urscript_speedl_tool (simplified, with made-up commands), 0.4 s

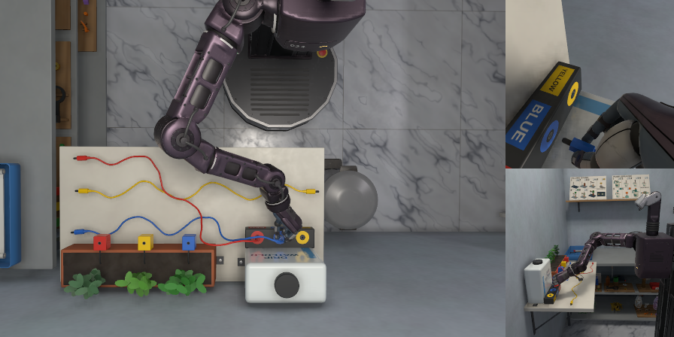R 106 1121 -215, -30 51 -81, 94 -1 -35, 4, tips 14 28 105, 13 50 105, 5 38 53, -8 36 47, -18 35 43. Base. Camera 1207, 2 100 -2, 100 -2 0

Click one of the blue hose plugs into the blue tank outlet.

speedl(in_tool([0.012, 0.000, 0.009, 0.01, 0.00, -0.01]), a=5)
rq_move(254)
set_thumb([0.000, 0.000, 0.000])
set_index([0.000, 0.000, 0.000])
set_middle([0.000, 0.000, 0.000])
set_ring([0.000, 0.000, 0.000])
set_little([0.000, 0.000, 0.000])
set_base([0.000, 0.000, 0.000])
